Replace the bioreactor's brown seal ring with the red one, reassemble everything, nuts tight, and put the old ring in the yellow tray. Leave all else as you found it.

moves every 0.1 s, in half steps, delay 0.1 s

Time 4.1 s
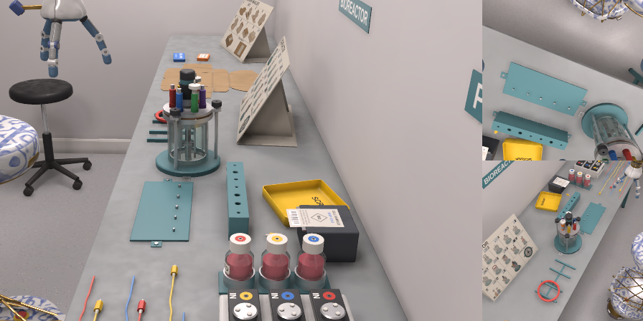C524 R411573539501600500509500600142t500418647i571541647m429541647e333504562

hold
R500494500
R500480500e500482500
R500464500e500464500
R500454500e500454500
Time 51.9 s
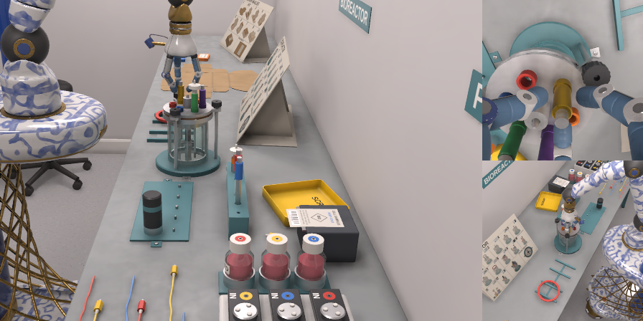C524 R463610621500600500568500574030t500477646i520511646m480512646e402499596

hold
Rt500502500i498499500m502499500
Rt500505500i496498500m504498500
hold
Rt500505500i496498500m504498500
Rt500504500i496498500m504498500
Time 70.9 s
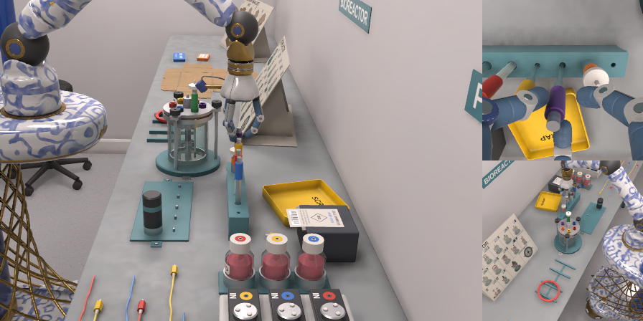C524 R503619558500600500546500589030t500477646i520511646m480511646e433520578

R500476500t500497500i502501500m497501500
R498452503500502500500t500495500i504502500m495503500
R491430515500508500500i504502500
R481420531500514500500
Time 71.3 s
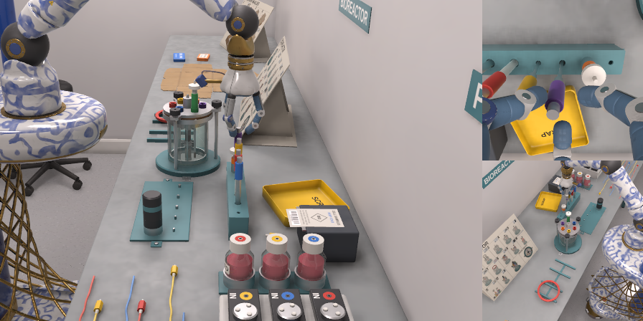C524 R503613559500600500547500588036t500474647i522513646m477513646e430517579

R469426551500518500500
R460440567500520500500
R453454579501520503500
R450464584501518503500
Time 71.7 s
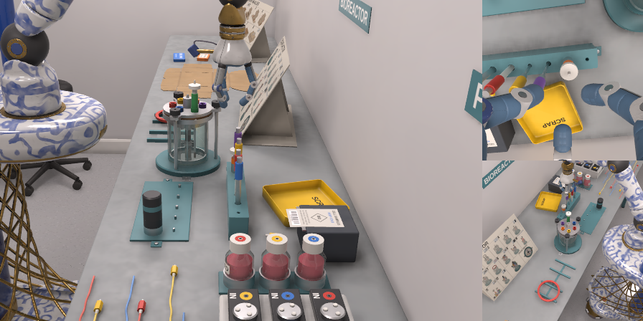C524 R496598571501600500559500581040t500472647i524514646m476514646e419507586

R447474585502518501500
R446482586500520500500
R444490585500520500500
R445498584502518501500
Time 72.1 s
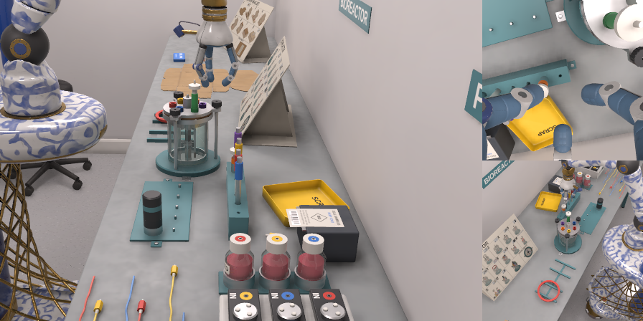C524 R484593589501600500570500572040t500472647i524514646m475514646e406500591

R450514575502518501500
R458534561501516503500
R476556537501512503500e507504520
R489570514e524512519
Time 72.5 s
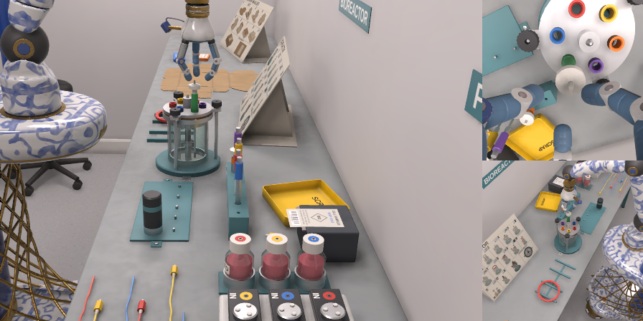C524 R474598603500600500578500562040t500472647i524514646m475514646e403499595

R496564502500502500500
R500546500
R500524500
hold
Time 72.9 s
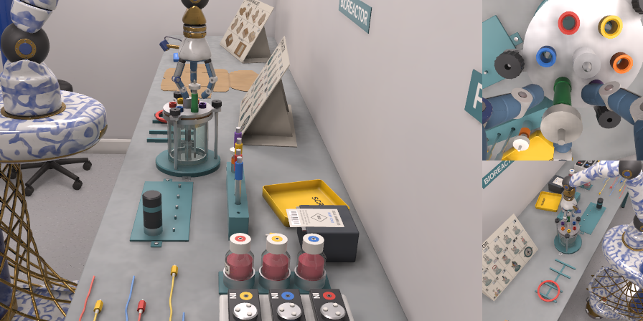C524 R473610604500600500579500561040t500472647i524514646m475514646e407501597

hold
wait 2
Rt500503500i498499500m502499500
Rt500505500i496498500m503498500
Rm503498500
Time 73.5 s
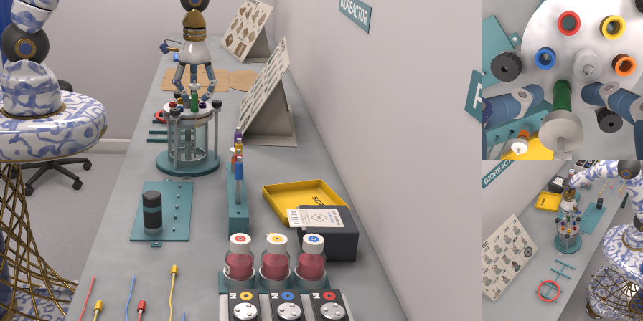C524 R473610604500600500579500561038t500474647i524513646m476514646e407501597

Rt500505500i496498500m503498500
Rt500505500i496498500m504498500
Rt500505500i496498500
Rt500505500i496498500m504498500
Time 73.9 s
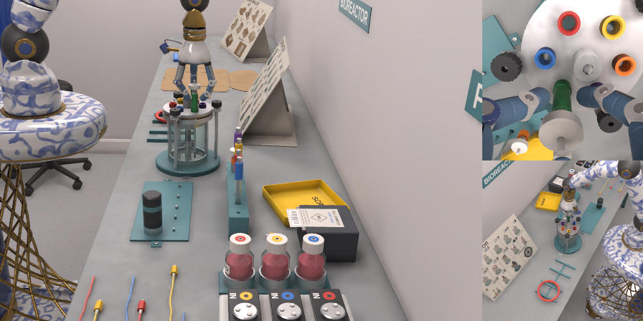C524 R474610604500600500579500561027t500480647i519511646m480512646e407501597

Rt500505500i496498500m504498500
Rt500505500i496498500
Rt500505500i496498500m504498500
Rt500505500i496498500m504498500
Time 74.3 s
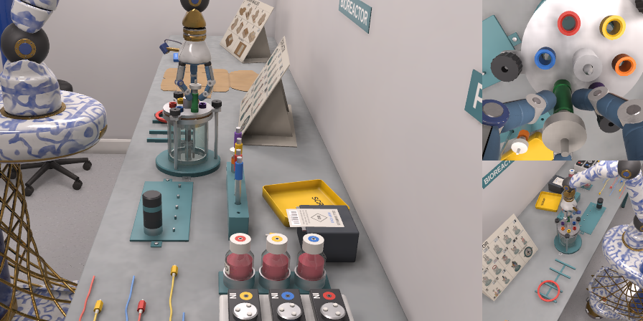C524 R473610604500600500579500561017t500486647i515509646m484509646e407501597

Rt500499500i498499500m504498500
Rt500504498i495497498m504497498
Rt500510494i488493492m511493493
Rt500517491i481489487m518490488
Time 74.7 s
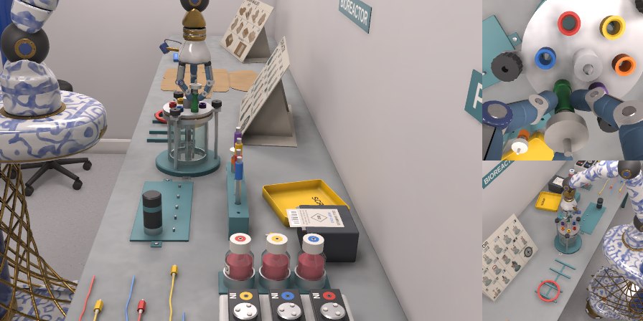C524 R474610604500600500579500561014t500487647i513508647m486508647e407501597

Ri481489487m519490488
hold
Rm518490489
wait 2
R500476500
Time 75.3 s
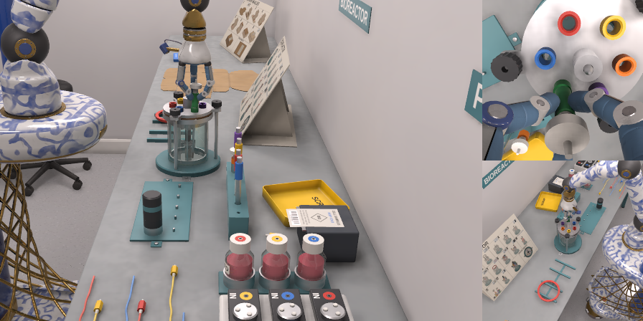C524 R473611604500600500579500561012t500488646i512507646m486508646e407501597

R500450500
R500420500
R500402500
R502390501500502500500
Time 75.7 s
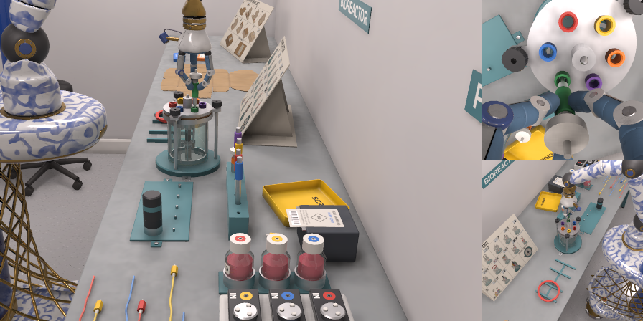C524 R474598604500600500579500561012t500488646i512507646m486508646e400498595

R501390498
R501392498
R504398498500498500500
R512420491502494501500
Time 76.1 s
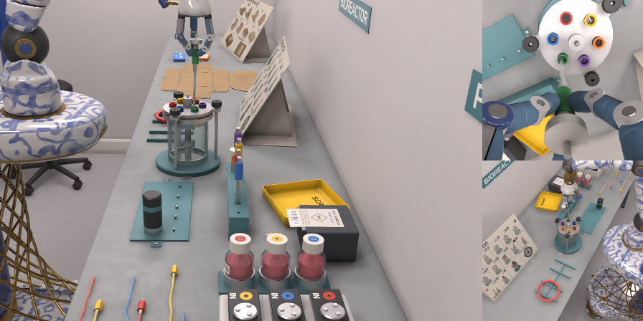C524 R473575604501600500579499561012t500488646i512507646m486508646e394495593

R523452481501488503500
R541498466499484502500
R554538453500480500500
R560560447500478500500
